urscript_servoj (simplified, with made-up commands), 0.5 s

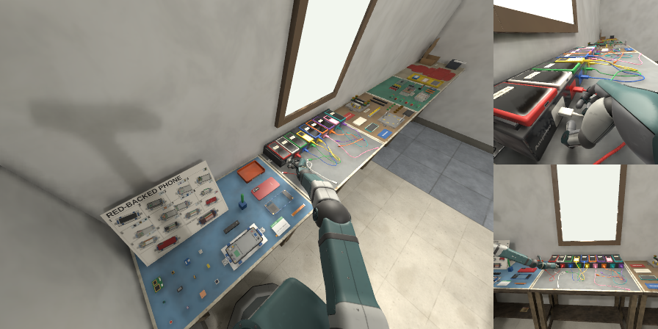R joints -43 86 44 -8 60, 640 597 18, 2 73 -68, 100 -1 2, 18, tips 17 24 107, 17 69 108, 7 44 74. Torso joints 698. Base. Head 52 50. Camera -13 234 825, 40 51 -77, 79 -62 0
servoj([-0.7555, 1.4993, 0.7724, -0.1360, 1.0419])
rq_move(209)
set_thumb([0.017, 0.024, 0.107])
set_index([0.017, 0.069, 0.108])
set_middle([0.007, 0.044, 0.074])
set_torso([0.698])
set_base([0.000, 0.000, 0.0000])
set_head([0.9080, 0.8726])

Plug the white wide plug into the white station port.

servoj([-0.7363, 1.3290, 1.0243, -0.1729, 0.9740])
rq_move(223)
set_thumb([0.017, 0.029, 0.105])
set_index([0.018, 0.064, 0.107])
set_middle([0.006, 0.043, 0.074])
set_base([0.000, 0.000, -0.0001])
